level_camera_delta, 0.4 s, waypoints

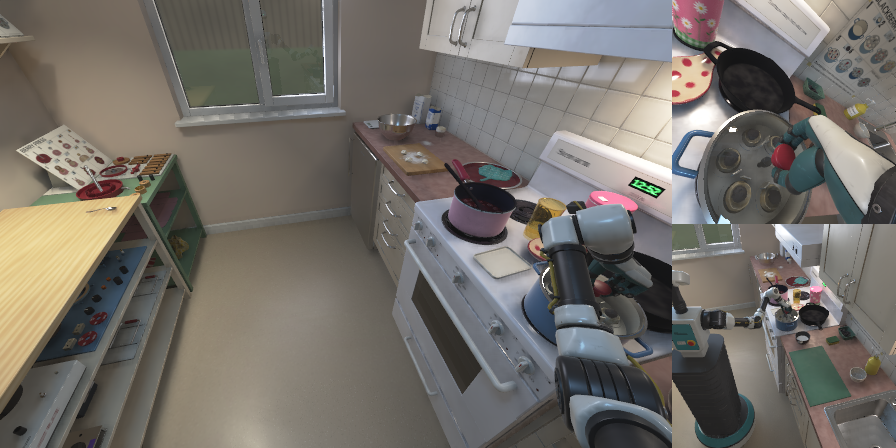R 614 504 390, 1 100 0, 99 -1 -12, 21, tips 14 27 124, 24 64 125, 7 61 125, -10 43 56, -22 42 51. Base. Head 2 38. Camera 1564, 0 62 79, 100 0 0

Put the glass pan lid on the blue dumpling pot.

R500499499500500500519t500489500i499511500m500514500r500499502l500499504 B500500500
